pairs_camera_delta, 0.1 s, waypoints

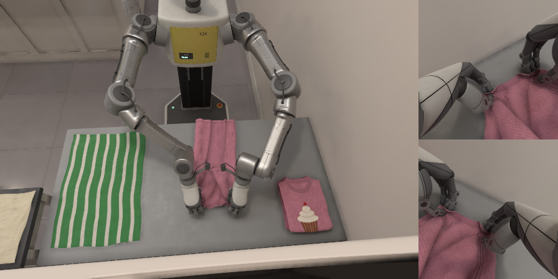R -41 275 1007, 18 43 88, 3 90 -44, 20, tips 17 37 131, 24 71 134, 7 75 134, -11 78 131. L 87 278 1010, -24 44 87, -3 -90 44, 10, tips 18 -44 129, 24 -67 133, 7 -73 133, -11 -78 131. Base. Camera 1844, 3 -45 -89

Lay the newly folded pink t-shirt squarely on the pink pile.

R: position x=+0 y=-4 z=+1 rotation rx=-2.0 ry=+0.4 rz=-0.3 grip=+5 thumb thumb_x=-2 thumb_y=-6 thumb_z=+2 index index_x=+1 index_y=+2 index_z=+1 middle middle_x=+0 middle_y=-1 middle_z=+0 ring ring_x=+0 ring_y=-4 ring_z=+0 | L: position x=+0 y=-4 z=+1 rotation rx=-2.0 ry=+0.4 rz=-0.2 grip=+9 thumb thumb_x=-3 thumb_y=+9 thumb_z=+3 index index_x=+1 index_y=-3 index_z=+1 middle middle_x=+0 middle_y=+0 middle_z=+1 ring ring_x=+0 ring_y=+4 ring_z=+0 | base forward=+0 left=+0 turn_left=+0.0
